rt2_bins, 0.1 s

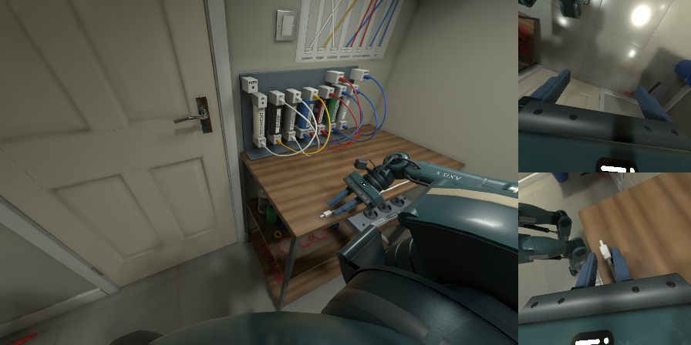R 268 -450 35, 28 69 -67, 93 -38 0, 26. L 301 379 209, 0 -1 -100, 1 100 -1, 110. Base. Head -34 38. Camera 101 -48 458, 65 -44 -61, -56 -83 0

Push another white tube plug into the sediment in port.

0 129 130 124 128 128 128 194 128 128 128 128 128 128 0 128 128 128 128 128
